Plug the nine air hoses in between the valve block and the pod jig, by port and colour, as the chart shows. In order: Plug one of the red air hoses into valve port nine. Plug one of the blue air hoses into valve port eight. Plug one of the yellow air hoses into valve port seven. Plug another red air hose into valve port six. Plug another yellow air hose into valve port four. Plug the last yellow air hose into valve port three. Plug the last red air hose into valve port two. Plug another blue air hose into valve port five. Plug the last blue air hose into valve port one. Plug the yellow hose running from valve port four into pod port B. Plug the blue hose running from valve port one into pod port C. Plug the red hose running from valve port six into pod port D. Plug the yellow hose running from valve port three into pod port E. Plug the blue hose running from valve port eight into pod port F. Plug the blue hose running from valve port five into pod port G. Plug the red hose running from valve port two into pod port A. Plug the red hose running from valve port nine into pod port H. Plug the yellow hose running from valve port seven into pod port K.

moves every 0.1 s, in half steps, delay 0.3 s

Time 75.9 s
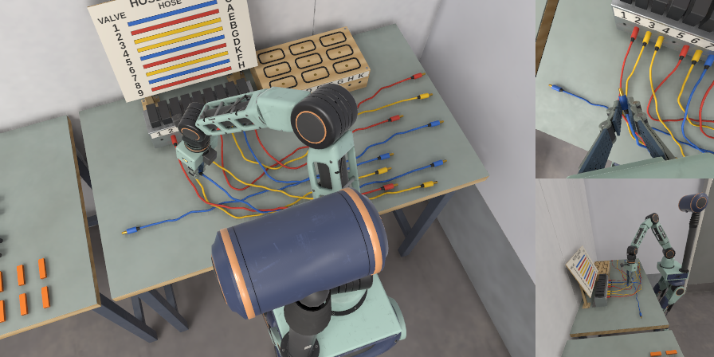C563 R446792410484598511562501578015e523674368

R505554595502552501500
R501554577504540501500
R497550558504524501500
R496538537502510501500
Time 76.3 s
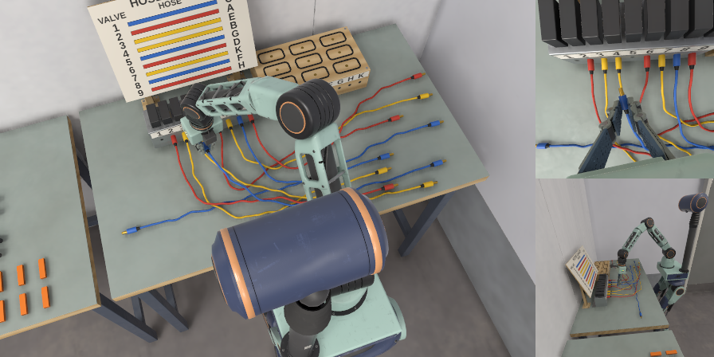C563 R449800433491598516588500547015e516682378

R495528521
R497514509
R499506504502500501500
hold
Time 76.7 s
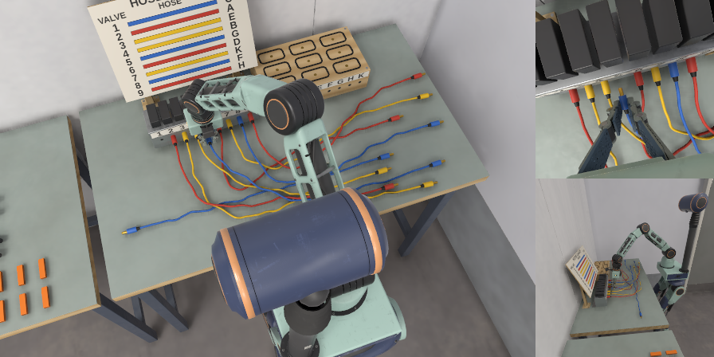C563 R448810444494598518595500532015e510692386

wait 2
R499500502
R501500511
R502500520
R500500523
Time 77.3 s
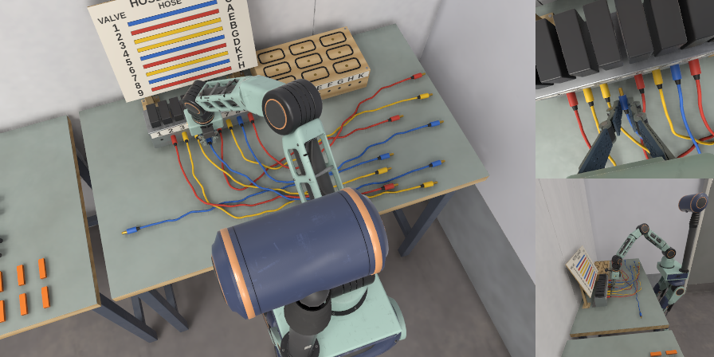C563 R448811445493598519595500532015e509693387

R495500521
R493500521
R492500525
R490500530
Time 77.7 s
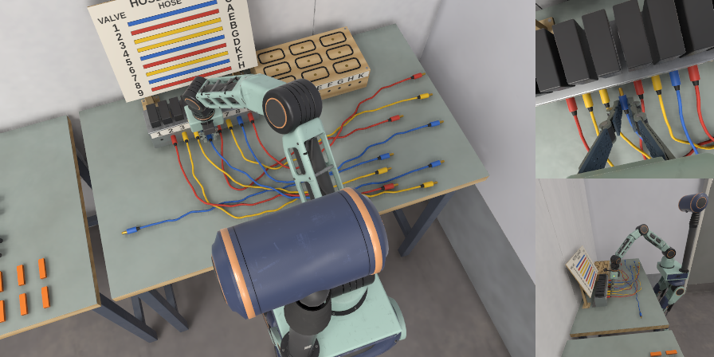C563 R448811448493598519595500532015e509695389

R489500532
R490500528
hold
R498500506
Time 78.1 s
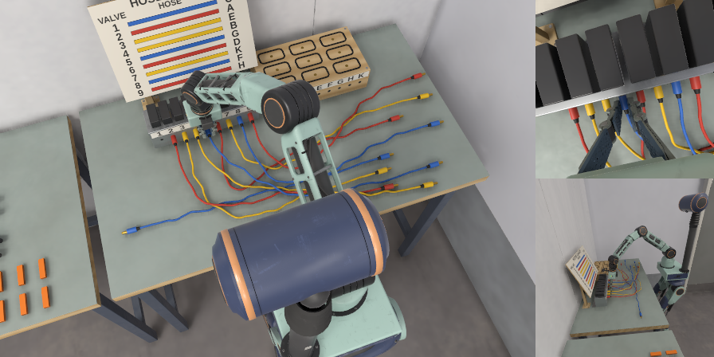C563 R447811452494598517595500532015e508698391

R502500494
R503500492
R503498492
hold
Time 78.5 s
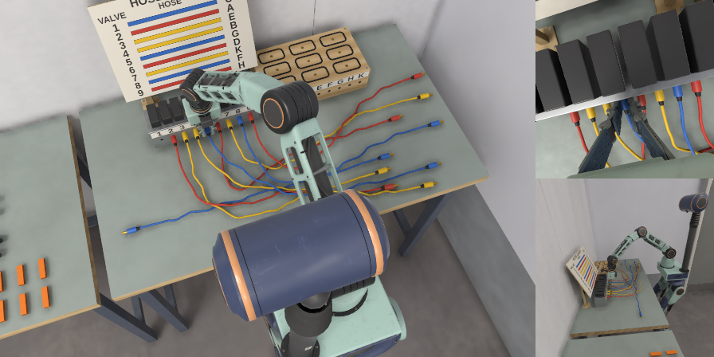C563 R447811453494598518595500532015e508699391

hold
R501498496499500497511
R500498500
hold
R500496500
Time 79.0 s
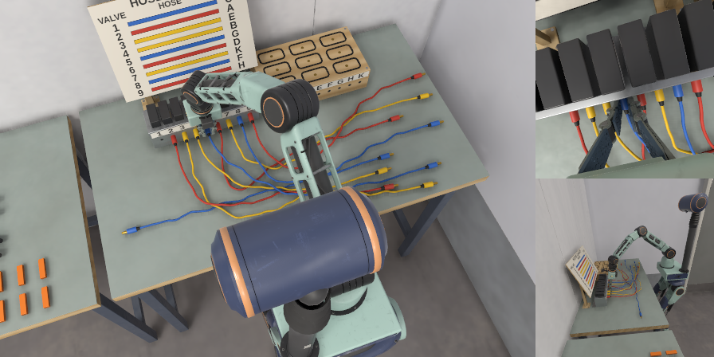C563 R447812453493598519595500532015e508697391

R499478497
R498460493501498503500
R485448476499486502500
R469444454500472500500e515472480
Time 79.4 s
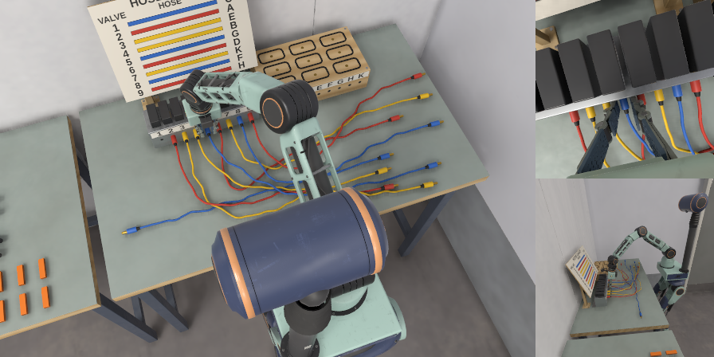C563 R447811453494598519595500532026e508697390

R451452428500456500500
R438466411500446500500
R432478403500444500500
R429488399498444499500
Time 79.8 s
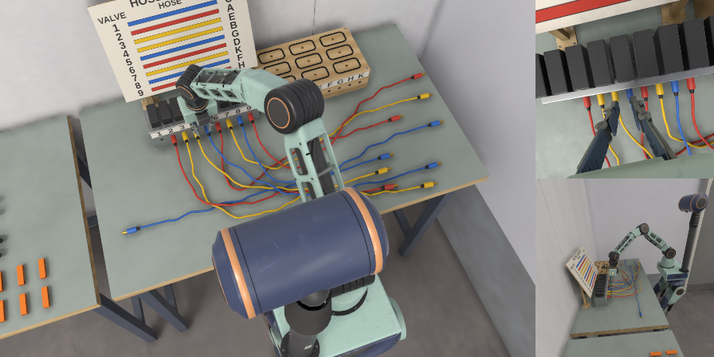C563 R443801448491598518591500542026e511692387

R429492399498442499500
R431496400498442499500
R430500397500442500500
R431504398499442502500e473518505
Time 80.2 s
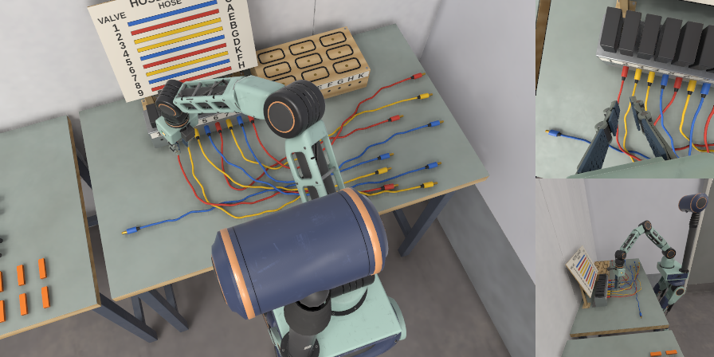C563 R429795427485598514566500575026e510688382

R431508398497442501500e467524510
R431512400497444501500e458530507
R429518399500444500500e450536504
R435524406500446500500e448540503
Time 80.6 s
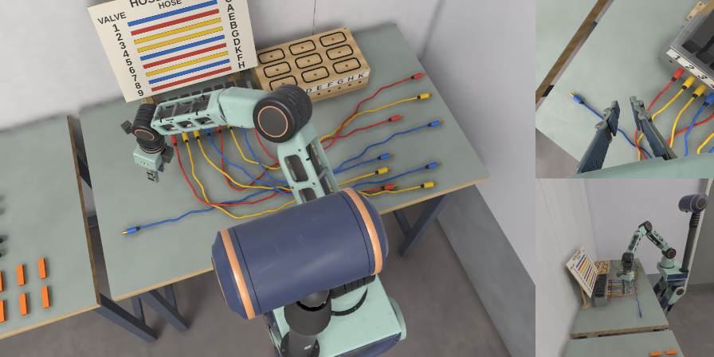C563 R414795405481598506528499596026e504690381

R445530420499454502500
R459532441499468502500
R478526467499484502500
R492518487
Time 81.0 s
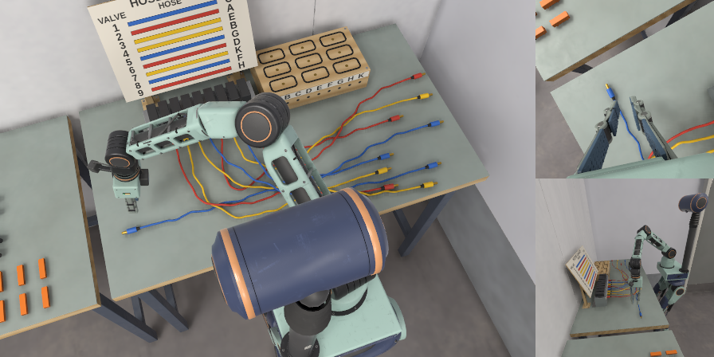C563 R399799383481598498486500599026e493697382

R497510497
hold
hold
hold
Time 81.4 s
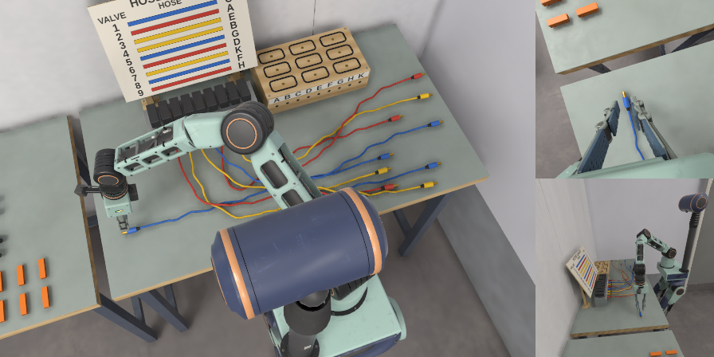C563 R393804375481598495471500596026e487702382

hold
hold
R506520502
R511540504
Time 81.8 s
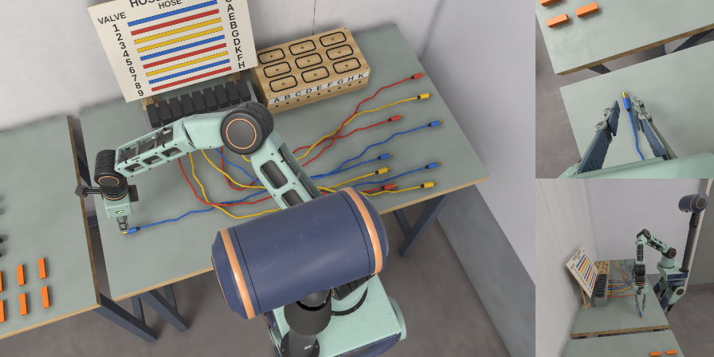C563 R393805375481598494471500596026e487702382

R513552505
R512552502500498500500
R506544500
R502530501
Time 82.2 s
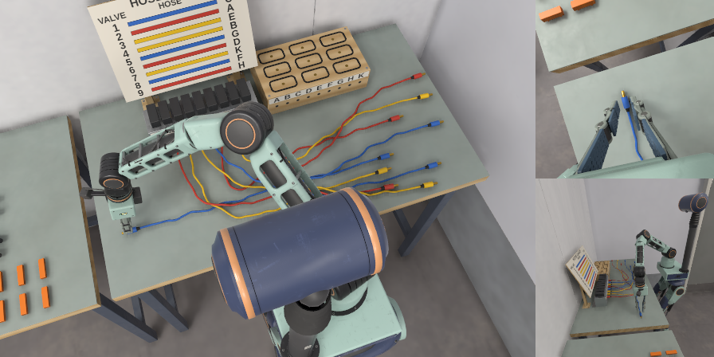C563 R394811375481598494471500596026e487704382

R502516501
R502508501
hold
hold
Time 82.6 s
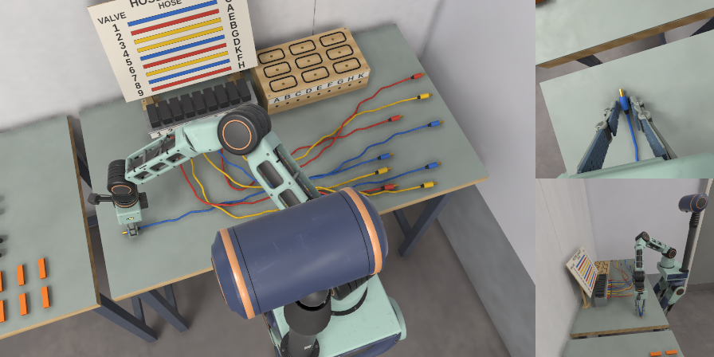C563 R396819376481598494470500596026e485707384

R500502500500500500474
hold
hold
R498500499
hold
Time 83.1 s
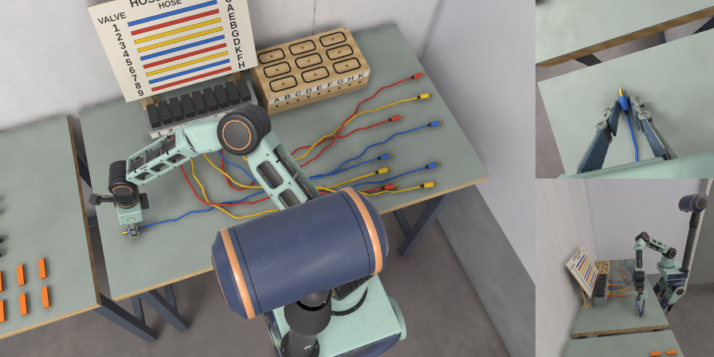C563 R396820376481598494470500596024e485707384

hold
hold
hold
R501476503500508500500
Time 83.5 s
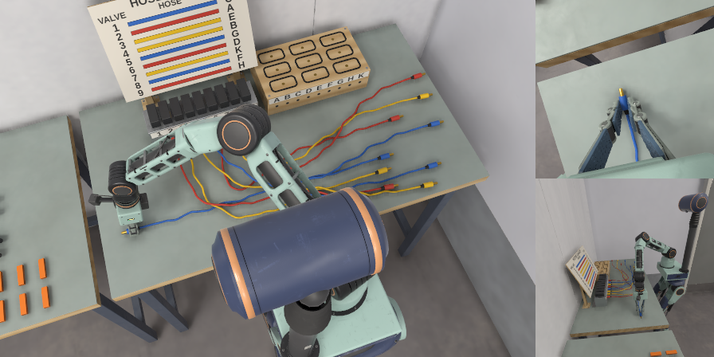C563 R396820376481598494470500596015e485708384

R502448505500520500500
R508422513500536500500e524450479
R512410525501552498500e529442472
R520410545499560497500
R526422560498560499500
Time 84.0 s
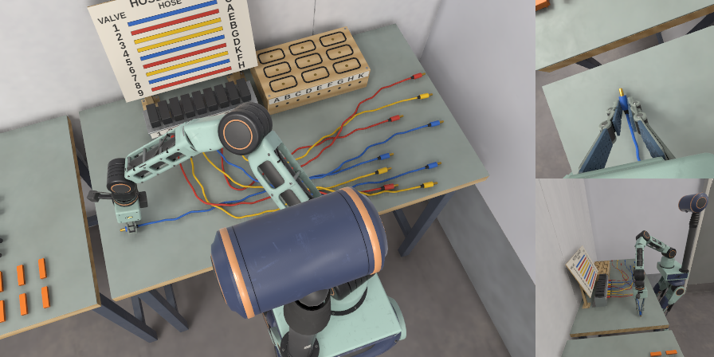C563 R396814376480598496477500597015e486704382

R533444577500560500500
R540466588501560498500
R540486594501560498500
R536504597501560498500
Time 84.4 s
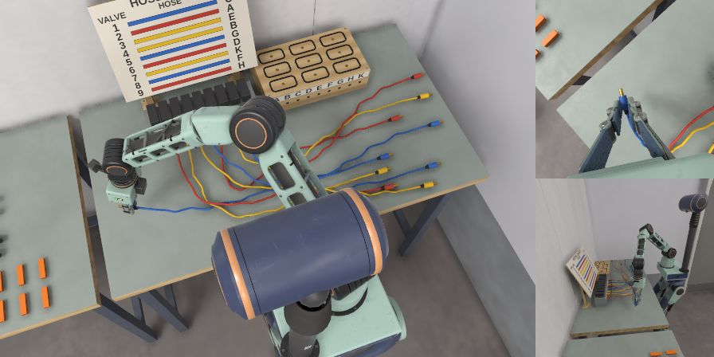C563 R400796385480598503519500598015e494692377

R533522596501558498500
R531536595503558499500
R525548593502560501500
R517556584502560501500
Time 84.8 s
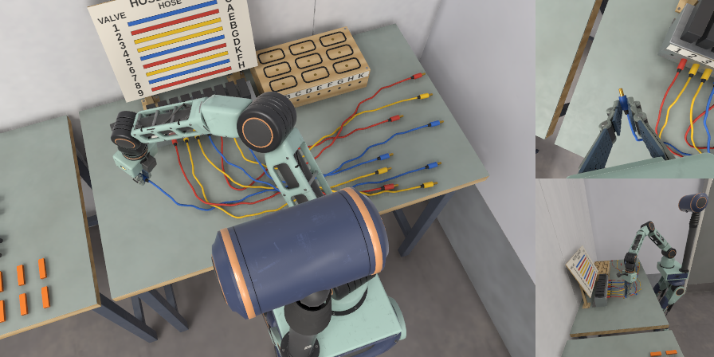C563 R408792405484598511561501579015e497689376

R508558568503546499500
R501554551503532499500e473546523
R498540535502516501500
R497528522
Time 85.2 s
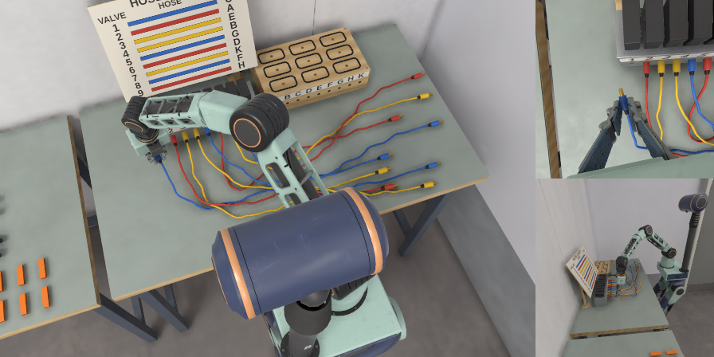C563 R414801425491598517589500545015e492695380

R497516509
R499508504500500500500
hold
hold
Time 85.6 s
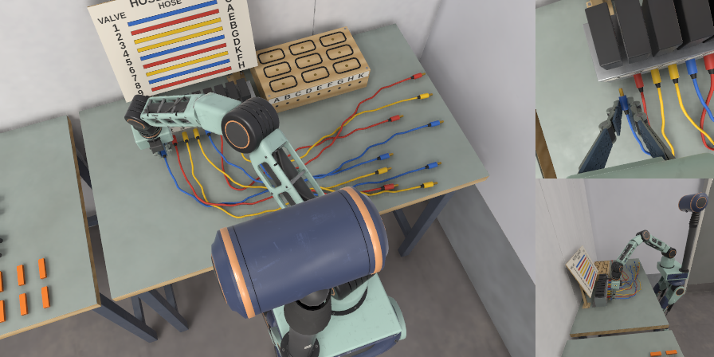C563 R414810434494598519595500532015e488704384

hold
R501500511
R502502520
R500502523
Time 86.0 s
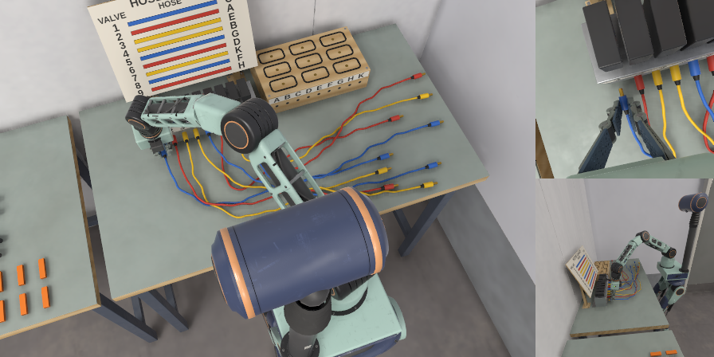C563 R414811434494598519595500531015e488704384

R495500521
R492500523
R492500525502500501500
R490502530
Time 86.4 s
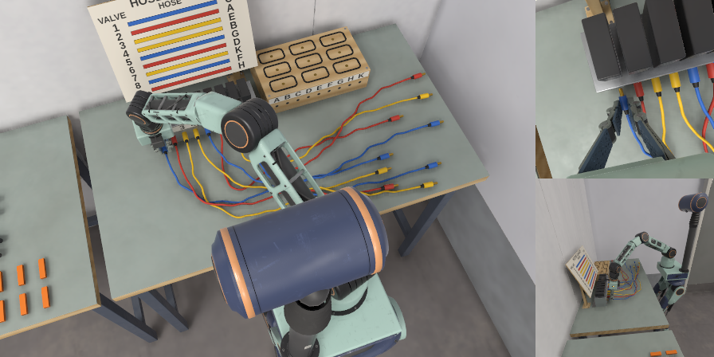C563 R414811438494598518595500532015e488706386

R489500532
R490502530
R492502523
R498500506
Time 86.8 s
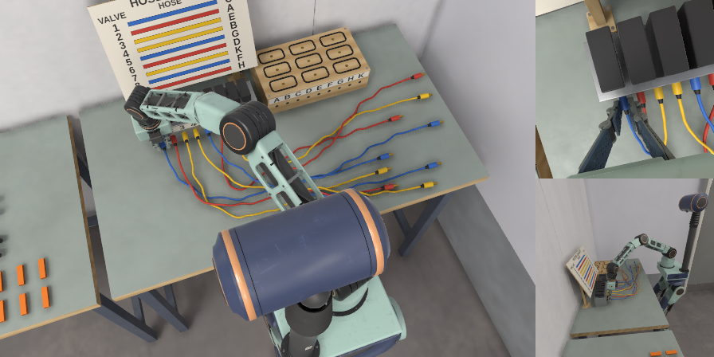C563 R413811441495598517595500531015e486710387

R502500494
R503500492
hold
hold
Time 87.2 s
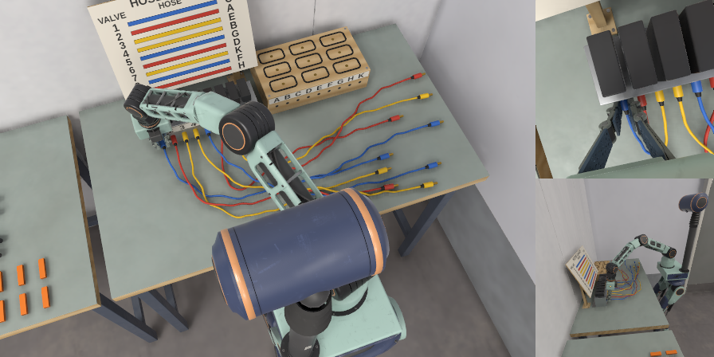C563 R412812442494598518595500531015e486711387

R501498498498500499511
R500498500
hold
R500496500
R501480498
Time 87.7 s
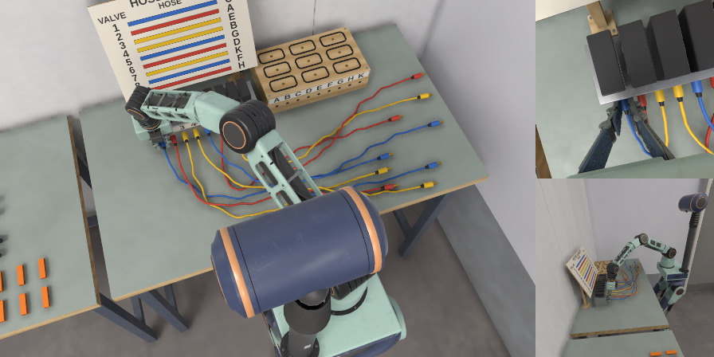C563 R412812442494598519595500532016e486710387

R506460496500502500500
R527446488500510500500
R553444482500520500500
R581448473501532498500
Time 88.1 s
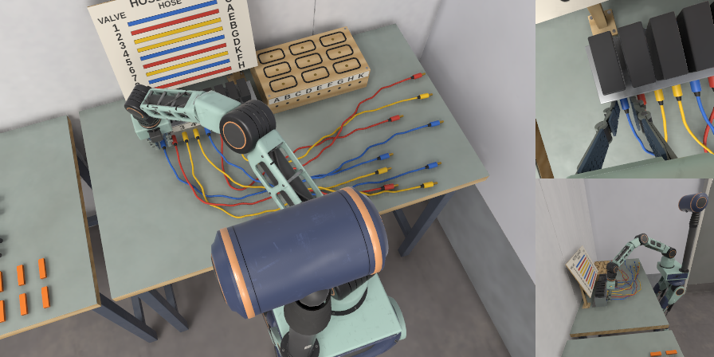C563 R412810442494598519595500532026e487709387

R603458466501542498500
R614466463498546499500e562424456
R617472462498546499500e562434456
R617476462499546497500
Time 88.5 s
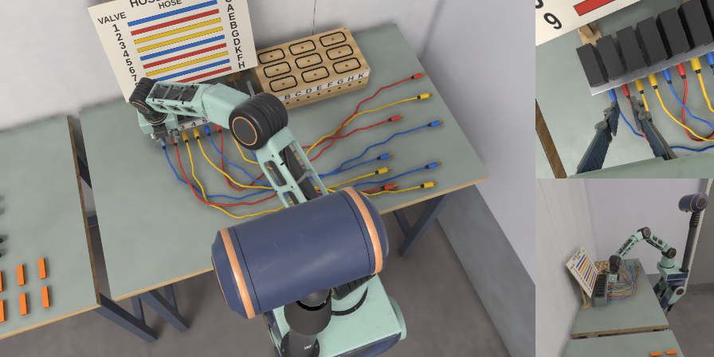C563 R423798438496598520598500518026e494696381

R615478461499544497500
R617482460499546497500
R617484462499546497500
R617486462497546497500
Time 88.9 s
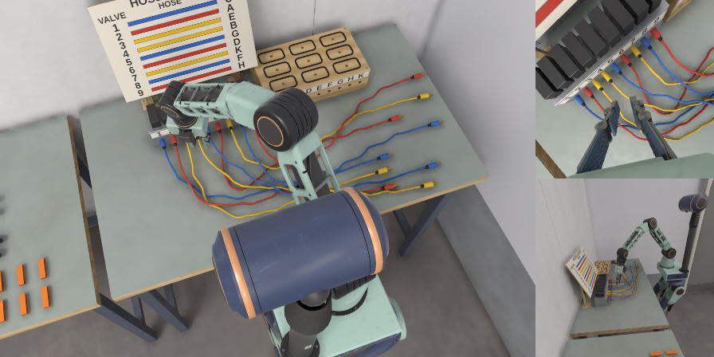C563 R448792430502598521599501484026e507680370

R615488461496544499500
R615490461498544499500
R617490462499546497500
R617492460499546497500
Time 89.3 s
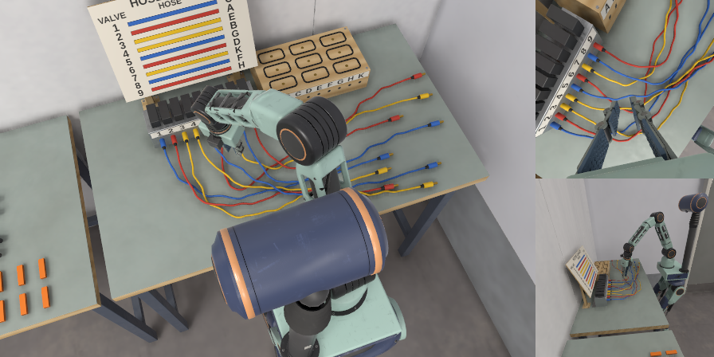C563 R473788421509598518588501452026e518670357

R617496462499544497500
R617498462499544497500
R617500460499546497500
R617504462499546497500
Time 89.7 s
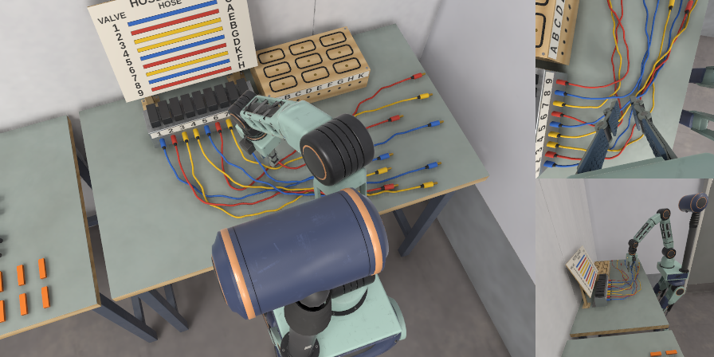C563 R498786413514598514567501426026e526664344

R612508463498542499500
R596514467498532499500
R572518474499520497500
R543518487499510496500
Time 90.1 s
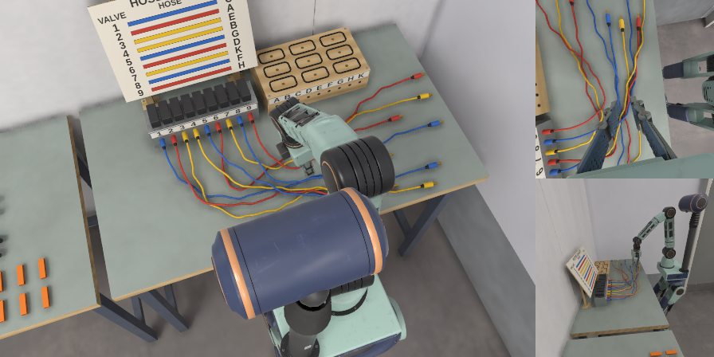C563 R524786404518598509539501408026e533662334

R518516496
R504510499
hold
R500500500
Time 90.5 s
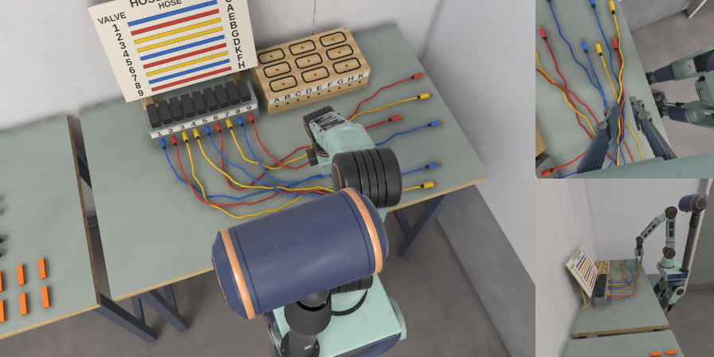C563 R540790398519598505522501402026e535662331

hold
hold
B500498500
B499494500
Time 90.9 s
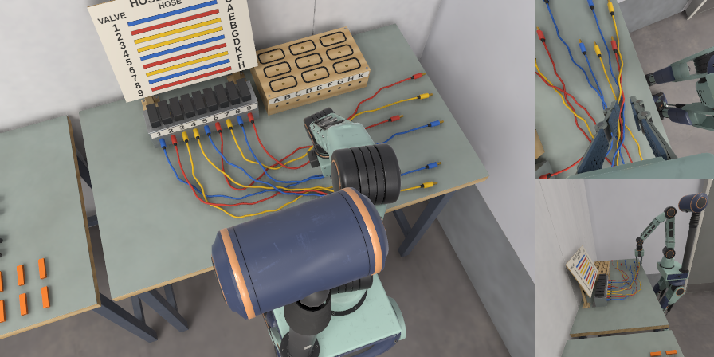C563 R541791398520598505522500402026e535662332

B498489500
B497485500
B496482500
B496478501
B495474501
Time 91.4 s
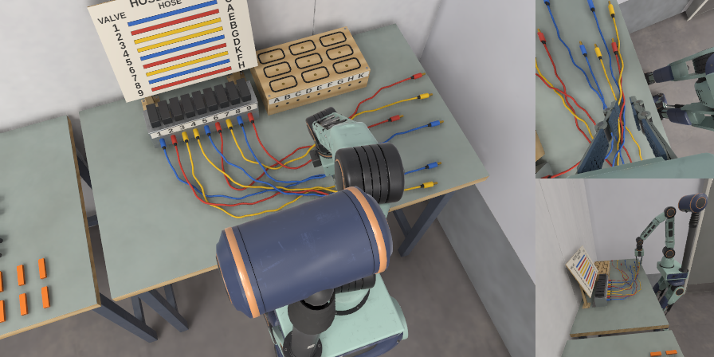C563 R543791399520598505522500402026e537662333

B495471500
B494469500
B494467501
B493464501
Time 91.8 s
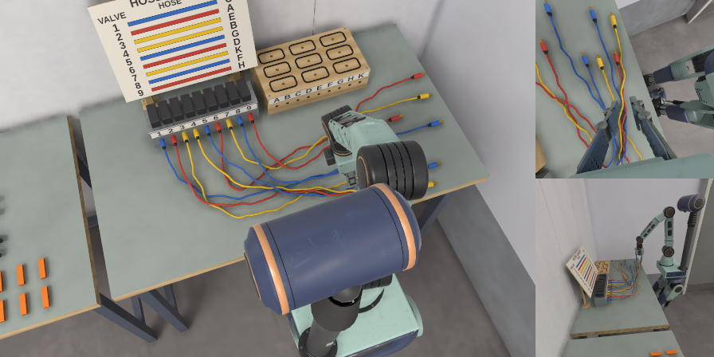C563 R552791400520598505522500402026e547662334

B493462500
B493462500
B493463501
B493462501
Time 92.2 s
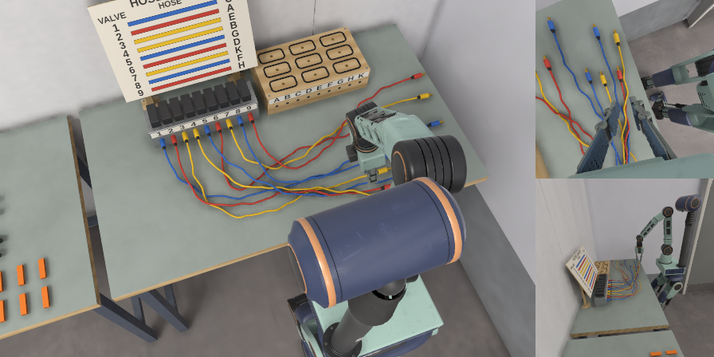C563 R567791402520598505522500402026e561662336

B493463501
B494464500
B494466500
B494468500
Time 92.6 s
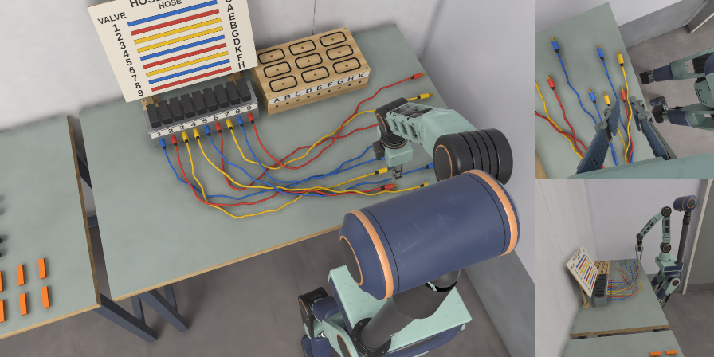C563 R583791404520598505522500403026e578662338

B494470501
B495473501
B496476500
B496480500
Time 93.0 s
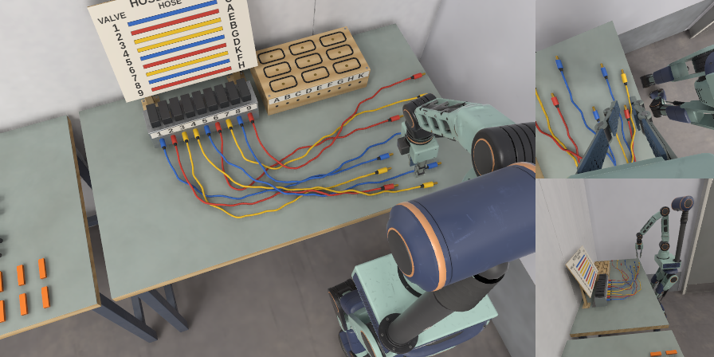C563 R600791407520598505522500403026e596662341

B497484500
B498488500
B499492500
hold
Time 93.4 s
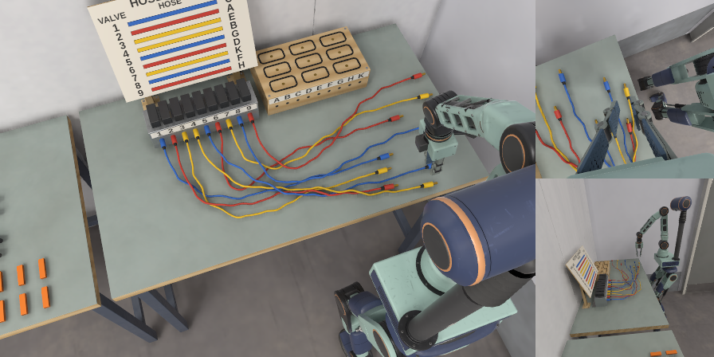C563 R609791408520598505522500403026e604662342

hold
hold
hold
hold
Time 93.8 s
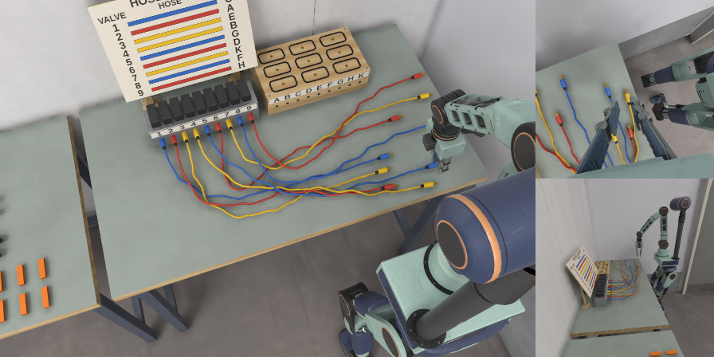C563 R613791409520598505523500403026e607662343

R498540499
R495580496500502500500
R493602495
R493600495
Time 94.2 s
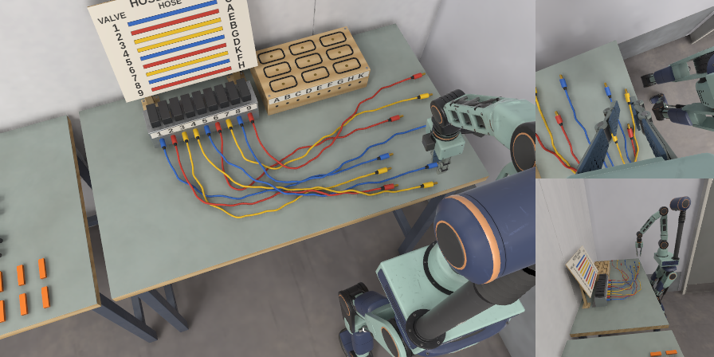C563 R612792409520598505523500403026e607662343

R495582496
R499560497
R500534500
R500516500
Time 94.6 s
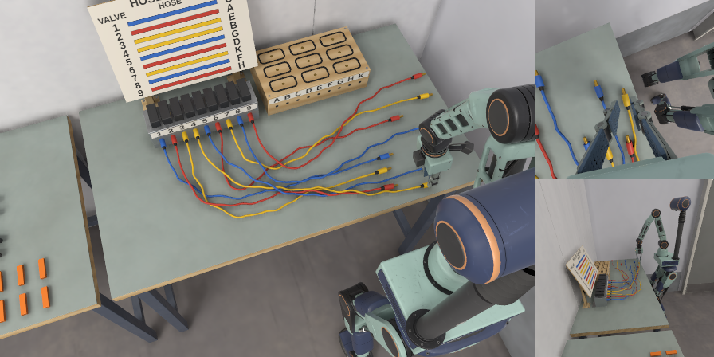C563 R611813408520598504522499402026e603666362

R500506500
hold
hold
R500502500500500500475
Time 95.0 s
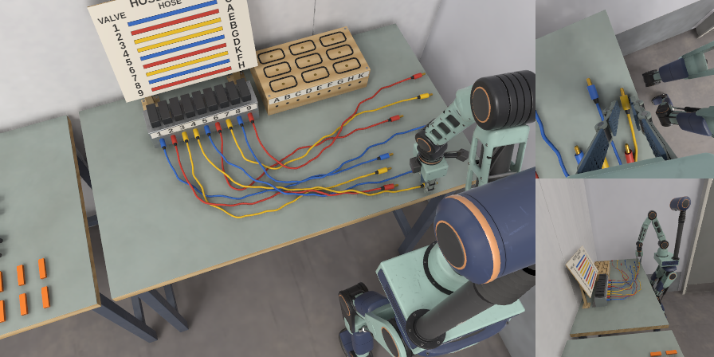C563 R611820408520598504522500402026e600670372

hold
hold
hold
hold
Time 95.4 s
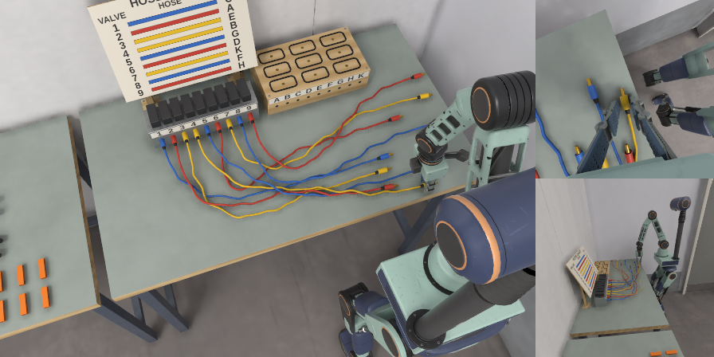C563 R611820408519598505522501402022e600670371

hold
hold
hold
R489478502498496499500
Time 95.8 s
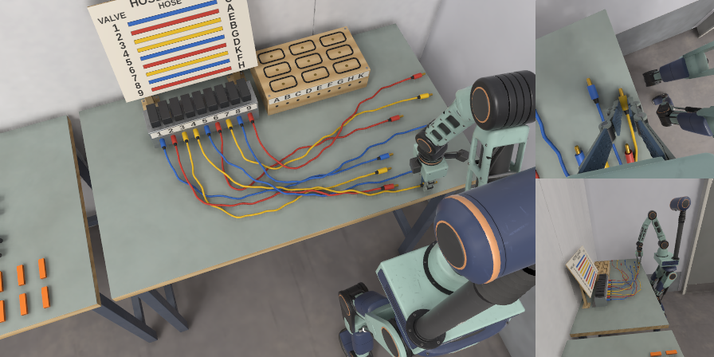C563 R611820408519598505522500402015e599670372

R472452507498488499500
R447426517500472500500
R429416526501456498500
R414420533501448498500
R403430542500448500500
